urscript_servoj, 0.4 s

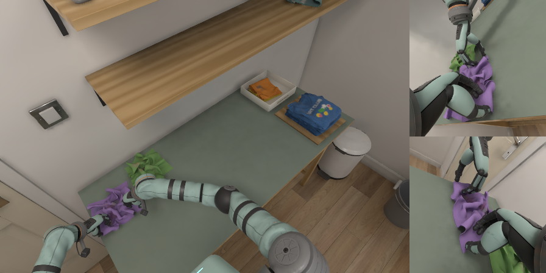R joints 63 19 -44 66 66 -68 22, 617 -2 802, 0 0 -100, 74 67 0, 26, tips 13 20 105, 18 59 105, 3 59 105. L joints 64 42 -54 70 103 -61 -16, 609 137 808, 0 0 -100, -49 87 0, 27, tips 13 -19 105, 18 -59 106, 4 -59 105. Torso joints 216. Base. Camera 103 -44 1720, 52 -34 -78, -62 -78 -7
servoj([1.0940, 0.3379, -0.7626, 1.1568, 1.1481, -1.1788, 0.3815]) # right
rq_move(173) # right
set_thumb([0.013, 0.020, 0.105]) # right
set_index([0.018, 0.059, 0.105]) # right
set_middle([0.003, 0.059, 0.105]) # right
servoj([1.1144, 0.7409, -0.9492, 1.2204, 1.8025, -1.0621, -0.2761]) # left
rq_move(169) # left
set_thumb([0.013, -0.019, 0.105]) # left
set_index([0.018, -0.059, 0.106]) # left
set_middle([0.004, -0.059, 0.105]) # left
set_torso([0.216])
set_base([0.000, 0.000, 0.0000])

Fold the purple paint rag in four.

servoj([1.0864, 0.3235, -0.7677, 1.1209, 1.1339, -1.1432, 0.3513]) # right
rq_move(174) # right
servoj([1.1024, 0.6970, -0.9503, 1.1613, 1.7857, -1.0376, -0.3187]) # left
set_thumb([0.013, -0.020, 0.105]) # left
